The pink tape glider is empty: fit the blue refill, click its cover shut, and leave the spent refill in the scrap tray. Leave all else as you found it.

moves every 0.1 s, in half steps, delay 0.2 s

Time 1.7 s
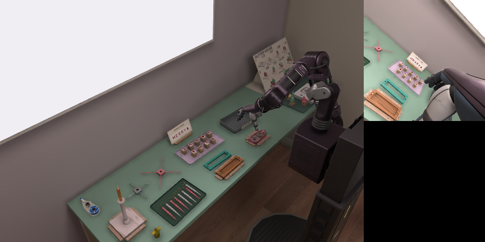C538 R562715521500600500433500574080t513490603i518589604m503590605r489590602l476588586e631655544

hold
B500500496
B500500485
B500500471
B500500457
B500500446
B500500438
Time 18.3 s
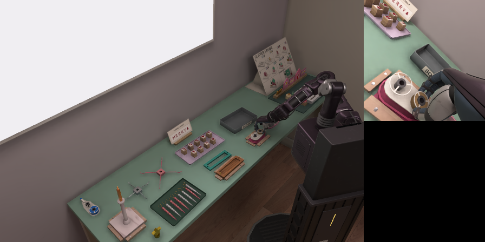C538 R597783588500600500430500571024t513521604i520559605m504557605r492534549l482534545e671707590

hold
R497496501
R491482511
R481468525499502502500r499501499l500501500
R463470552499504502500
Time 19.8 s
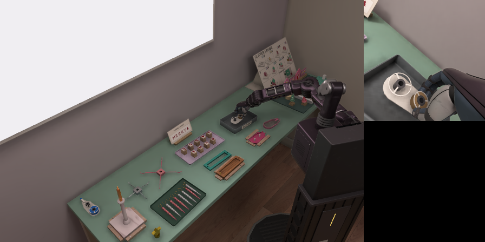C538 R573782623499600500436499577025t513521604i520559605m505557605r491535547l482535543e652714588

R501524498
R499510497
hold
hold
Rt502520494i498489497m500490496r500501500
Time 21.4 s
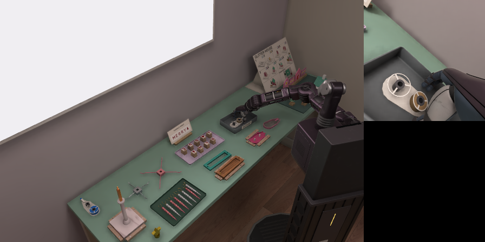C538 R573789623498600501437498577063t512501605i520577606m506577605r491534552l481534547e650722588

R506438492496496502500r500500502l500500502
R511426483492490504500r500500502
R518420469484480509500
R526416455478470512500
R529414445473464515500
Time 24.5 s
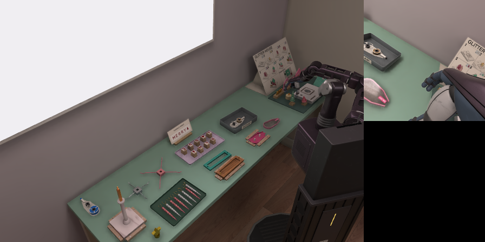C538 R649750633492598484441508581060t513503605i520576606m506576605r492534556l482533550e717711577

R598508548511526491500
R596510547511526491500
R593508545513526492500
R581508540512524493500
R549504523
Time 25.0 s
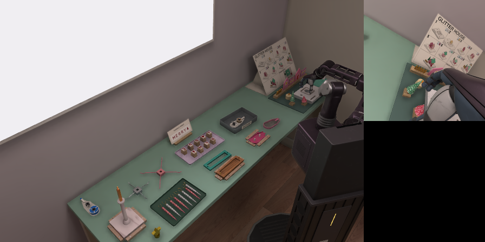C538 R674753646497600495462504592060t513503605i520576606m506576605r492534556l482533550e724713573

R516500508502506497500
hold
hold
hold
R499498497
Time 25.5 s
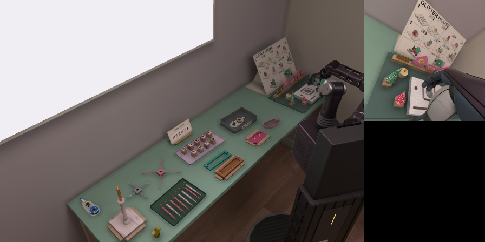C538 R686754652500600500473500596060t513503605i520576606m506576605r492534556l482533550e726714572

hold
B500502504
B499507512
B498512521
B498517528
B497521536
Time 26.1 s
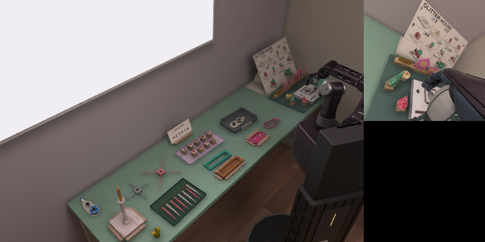C538 R681754652500600500471500596060t513503605i520576606m506576605r492534556l482533550e723714572

B496525544
B496529551
B495533558
B494536563
B493539568
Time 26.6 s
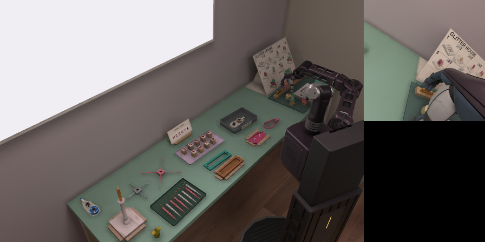C538 R641754652500600500455500590060t513503605i520576606m506576605r492534556l482533550e698714579

B493542572
B492544576
B492545580
B492545580
B492546580
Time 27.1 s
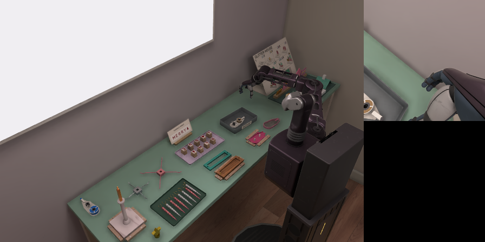C538 R575754636500600500433501574060t513503605i520576606m506576605r492534556l482533550e652714582

B491547581
B491545579
B492545579
B493543575
B493541572
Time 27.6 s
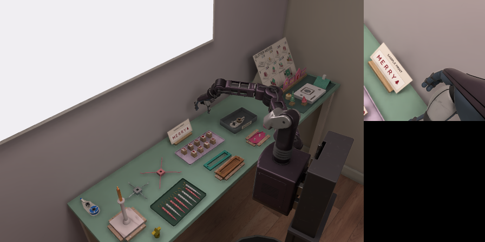C538 R511754598500600500413501550060t513503605i520576606m506576605r492534556l482533550e601714570

B493539568
B494536564
B495532557
B495529551
B496525543
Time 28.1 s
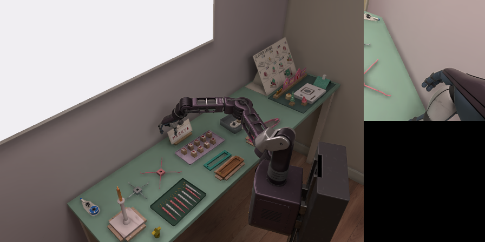C538 R467754551500600500403500526060t513503605i520576606m506576605r492534556l482533550e560714547

B497521536
B498516529
B499511520
B499507512
hold
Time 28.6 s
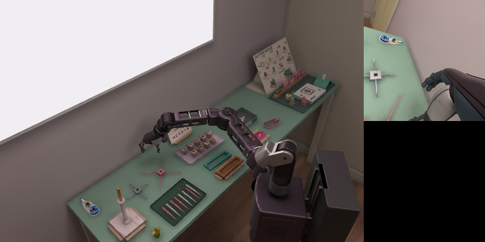C538 R449754521500600500401500512060t513503605i520576606m506576605r492534556l482533550e540714529

hold
hold
hold
hold
hold
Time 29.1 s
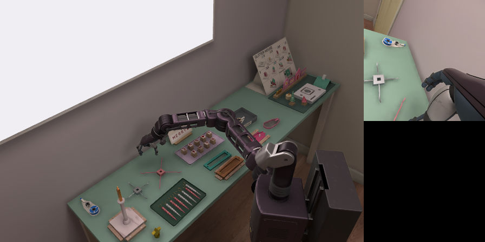C538 R448754519500600500401500510060t513503605i520576606m506576605r492534556l482533550e537714526

hold
B501501501
B508505504
B520512509
B532519514
B542525519
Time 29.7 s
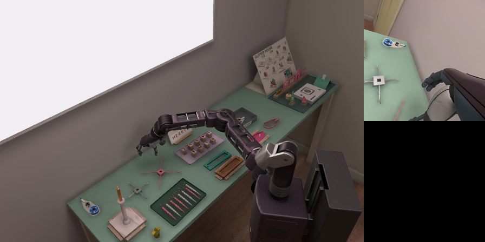C538 R447754518500600500400500510060t513503605i520576606m506576605r492534556l482533550e535714525

B547528522
B551531524
B549530523
B546528522
B540524519
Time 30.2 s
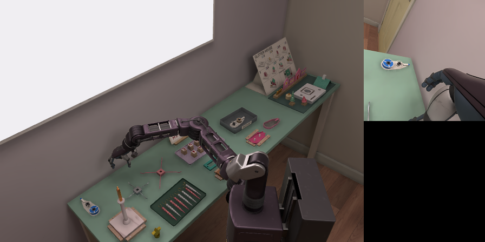C538 R414754497500600500400500502060t513503605i520576606m506576605r492534556l482533550e503714511

B530518514
B518511509
B507504503
hold
hold
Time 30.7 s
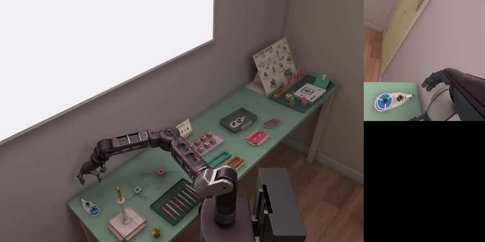C538 R388754477501600500400501496060t513503605i520576606m506576605r492534556l482533550e477714498

hold
hold
hold
hold
R502502497
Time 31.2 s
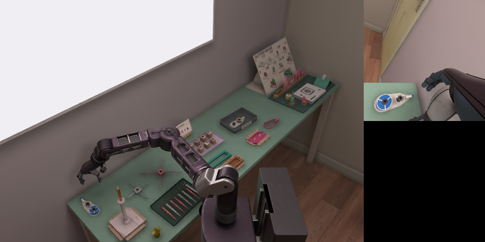C538 R388754478500600500400500496060t513503605i520576606m506576605r492534556l482533550e476714498

R499524487500496500500
R497550476500492500500
R493576467500488500500
R492588461500486500500
R491594463500486500500
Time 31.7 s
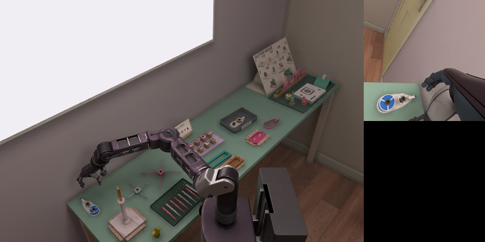C538 R388759476500600500400500493060t513503605i520576606m506576605r492534556l482533550e475716497

R494590469501488503500
R497578479
R501560488500496500500
R502534494
hold
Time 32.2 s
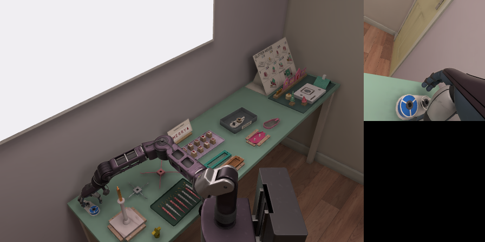C538 R386782468500600500401500483060t513503605i520576606m506577605r492534556l482533550e471725495

hold
hold
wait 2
R501496498
hold
hold
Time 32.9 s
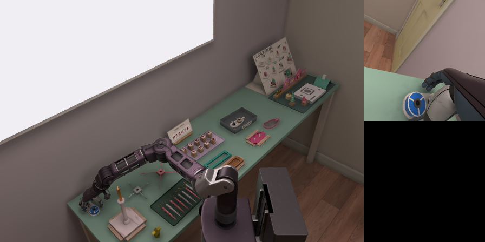C538 R386786467500600500402500482060t513503605i520576606m506577605r492534556l482533550e470727494

hold
R503506499t500503500i500496500m500495500
R502514501
R502518501t500503500m500495500
R501516498t500499500i500501500m500499500
R502510497t500507500i500497500m500497500r500500499
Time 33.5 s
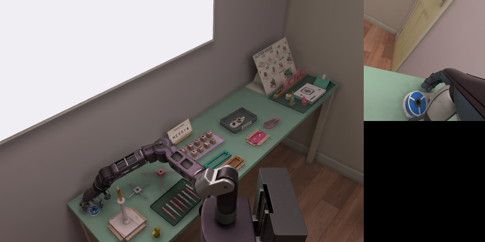C538 R386787468500600500402500482056t513505605i520573606m506573605r492534556l482533550e470727494

Rt500502500i500498500m500499500
Rt500509500i500496500m500495500
Rt500499500i500501500m499500500
Ri500501500m500501500
Rt500503500i500496500m500495500
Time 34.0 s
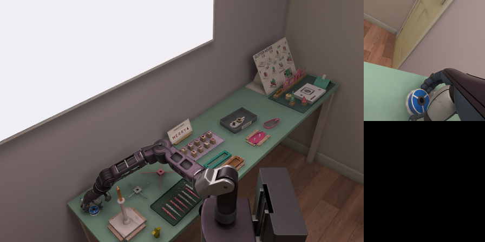C538 R386790467500600500402500482046t513511605i520570606m506569605r492534555l482533550e470728494

Rt500503500i500496500m500495500
Ri500496500m500495500
Rt500505500i500495500m500495500
Ri500495500m500495500
Rt500499500i500495500m500499500
Ri500494499
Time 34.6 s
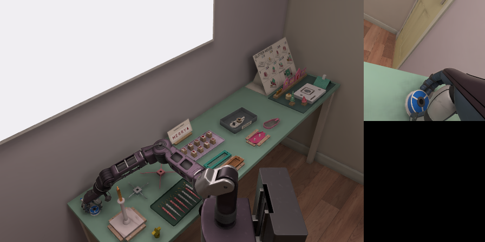C538 R386790468500600500402500482040t513513605i520566606m505564605r492534555l482533550e470728494

Rt500508499i500497500m500496499
Rt501520496i499493499m500491498r500500498l501501499
Rt502524494i499493498m500490497l501500498
R501492498t502521495i499491498r500500497
R501482498t502521495i499489497m500489496l500500498
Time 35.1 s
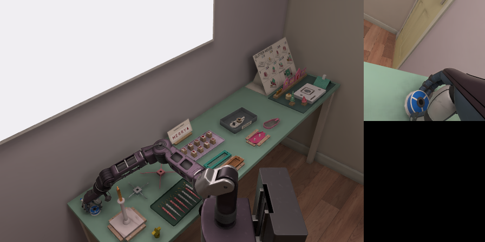C538 R386790468500600500402500482036t513514605i520562606m505562605r492534555l482533549e470728494

R501462498r500500498l500500498e506480506
R503440499i499489498r500500498e508470506
R503418502r500500498l501500498e510464507
R506402506499502502500e513462509
R506400509m499489497r500500498l500501498
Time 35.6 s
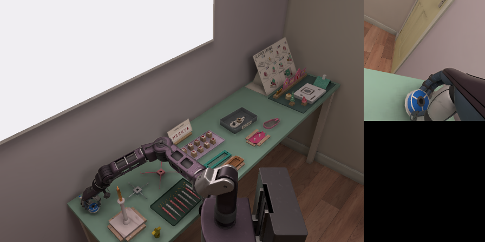C538 R386783468500600500402500482035t513515605i520562605m505562605r492534551l482533546e470725495

R507414507
R505440503
R502470501m500489497r500501499l500501499
hold
hold
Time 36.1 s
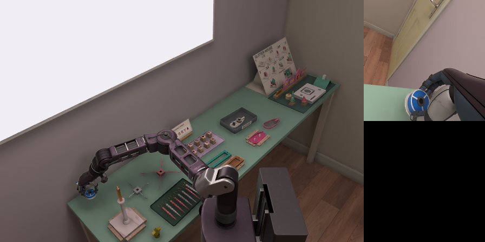C538 R387761470499600499401499483035t513515604i520562605m505562605r492534549l482534544e473717496

Rr500501499l500501499
hold
hold
hold
R502500497r499501499
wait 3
B498499499
B494495495
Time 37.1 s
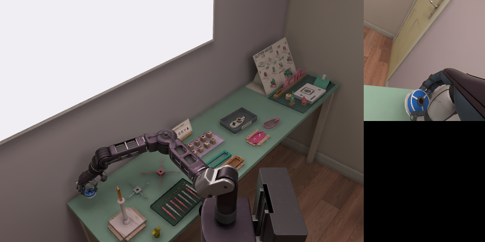C538 R387761470500600499401500483035t513515604i520562605m505562605r491536547l482536543e473717496

R503498499 B488490489
B482485482
B475480476
B470476471
B465472467
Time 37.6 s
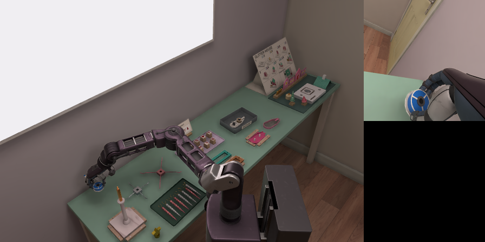C538 R396761481500600500401500487035t513515604i520562605m505562605r491536547l482536543e482717502

B460468463
B455465458
B451463455
B448461452
B446459450
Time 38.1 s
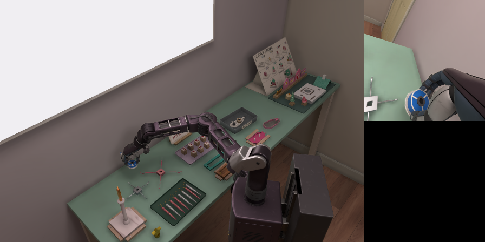C538 R433761515500600499400500502035t513515604i520562605m505562605r491536547l482536543e518717523

B446459450
B444458448
B446458449
B446458449
B448460451
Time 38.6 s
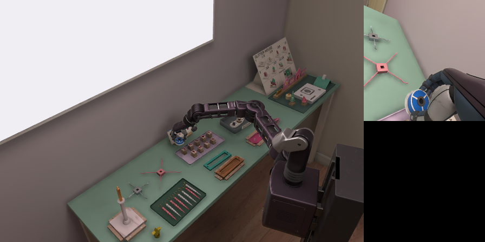C538 R490761553499600500402500521035t513515604i520562605m505562605r491536547l482536543e574717544

B450462454
B453464457
B457467460
B462470464
R499498497501500498500 B467474469
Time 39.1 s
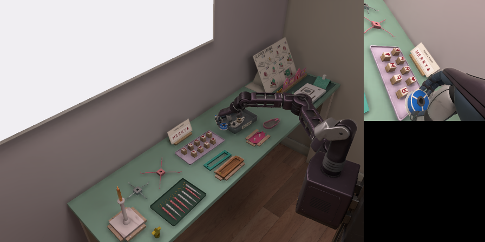C538 R549761578499600500408500538035t513515604i520562605m505562605r491536547l482536543e631717555

R497500498 B472478473
B477482478
B484487485
B490492491
B496496496
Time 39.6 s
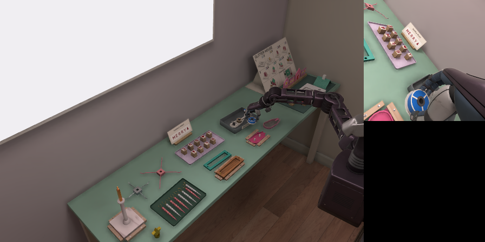C538 R585761587500600500412500548035t513515604i520562605m505562605r491536547l482536543e667717555

hold
hold
hold
hold
R501514491500522500500
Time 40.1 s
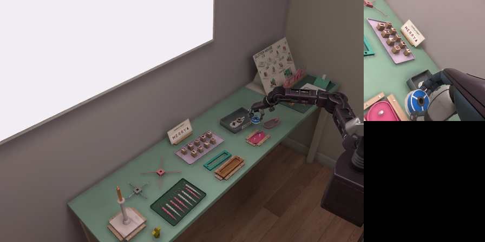C538 R588761588500600500413500549035t513515604i520562605m505562605r491536547l482536543e672717555

R501532484500544500500
R499542480500554500500
R499544480501558498500t502523494i498487497m500488496
R499544480499560497500t502526493i498486496m500486495
R500544478500560500500t503528492i498484496m500485495
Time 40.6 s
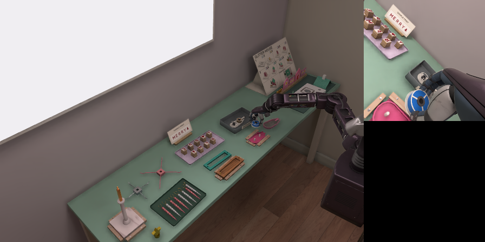C538 R589768586500600500430500572034t513515604i520562605m505562605r491536547l482536543e672717555

R500544478500560500500
R500546478501560498500i498485497m500486495e452504497
R499542480501558498500e442490493
R499536483501552498500e442486490
R499522490500534500500e464492493
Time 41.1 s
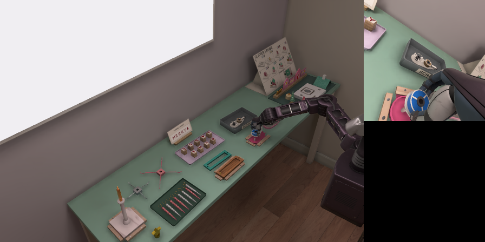C538 R589780581502600499476501597034t513515605i520562605m505561605r491536547l482536543e662719555

Re485498497
hold
hold
hold
hold
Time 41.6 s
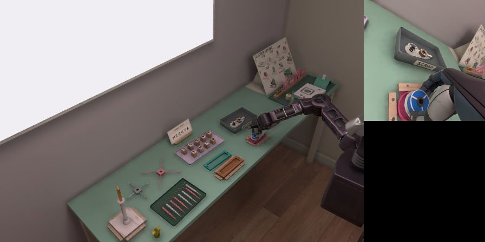C538 R589784580502600499496501600034t513515605i519562606m505561605r491536547l482536543e654718554

R499506497
R499512497499498502500
R501514498
R501512498
R499510497
R499510497
R501512498t501529491
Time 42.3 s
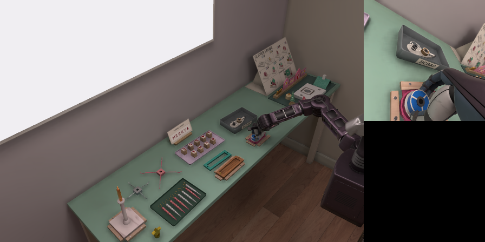C538 R589787580501600498495502600034t513515605i520562606m505561605r491536547l482536543e654719554

R501512498
R499506497502500501500
hold
hold
hold
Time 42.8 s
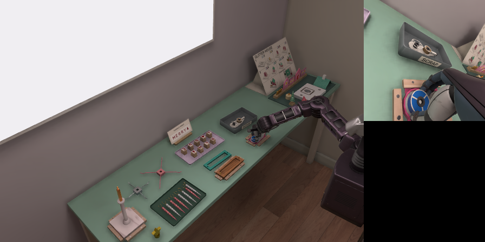C538 R588789580500600499495501600034t512515605i519562606m505561605r491536547l482536543e654720554

R501498498t501515497i499493498m500493498
R501496498t500501500i500499500m500499500
Rt500498500i500502500m500502500
Rt500496500i500504500m500504500
Rt500491500i500511500m500511500r500500501l500500501
Rt500484499i500517499m500518499r500497503l500498504
Rt500488500i500513500m500514500r500498505l500499503
Rt500494500m500507500r500499503l501498504
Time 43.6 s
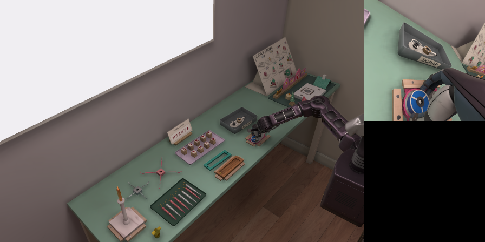C538 R589789580500600499495501600044t512510605i520567606m505566605r491536547l482536543e654720554

R499496497r500500502l500500503
R501480498t500501500r500501503l500500501
R505464503500496500500l500500501
R524460526500486500500r500501503l500500501
R544468549500474500500r500500502
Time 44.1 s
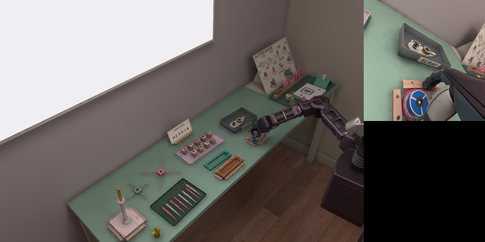C538 R589788580500600499495501600068t512499605i520580606m505579605r491534552l481534548e654720554

R559482566500468500500
R564492569502464501500l501500501
R565496572502464501500r500499501
R565498572502464501500
R563502571502464501500l500499501
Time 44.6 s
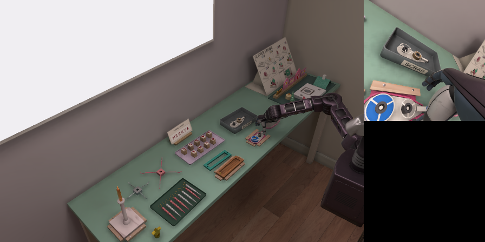C538 R599781593500600499473501596068t512499605i520580606m505579605r491534555l481534549e670718555

R560508564502466501500
R546518550503474499500e521510497
R533526534503482499500
R514520514
hold
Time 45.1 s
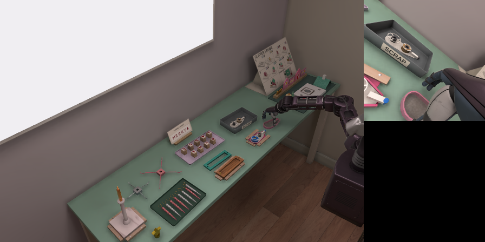C538 R615783610500600500446500584068t512499605i520580606m505579605r491533556l482533550e682721555

hold
R499498497
hold
R498504499
R498512499
R498518499498500499500
